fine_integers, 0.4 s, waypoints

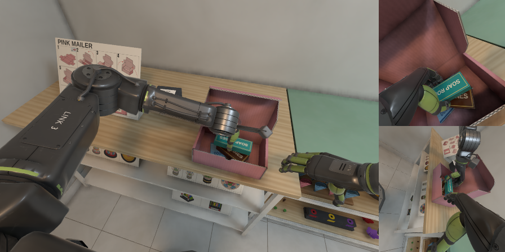R 386 -226 116, 16 -4 -99, 45 89 3, 96, tips 15 -22 117, 21 116 118, 3 116 119, -12 117 115, -28 113 96. L 518 -17 66, -1 -8 -100, -100 10 0, 42, tips 14 -18 124, 21 -75 125, 4 -75 125, -13 -75 121, -27 -75 109. Base. Head 16 47. Camera 100 20 571, 65 19 -73, 27 -96 0
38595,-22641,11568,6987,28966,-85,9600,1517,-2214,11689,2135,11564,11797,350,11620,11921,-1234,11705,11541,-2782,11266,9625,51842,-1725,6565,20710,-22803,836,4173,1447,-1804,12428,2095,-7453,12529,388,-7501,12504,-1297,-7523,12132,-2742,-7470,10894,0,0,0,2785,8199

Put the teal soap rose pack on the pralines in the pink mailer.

38572,-22643,11570,6880,28973,-84,9600,1509,-2232,11678,2136,11569,11793,354,11673,11868,-1209,11703,11522,-2798,11372,9582,51825,-1670,5254,20744,-22768,824,2588,1413,-4565,11681,2054,-5992,12225,444,-6771,12328,-1191,-7110,12098,-2748,-7237,10886,-19,-4,-4,2641,8185
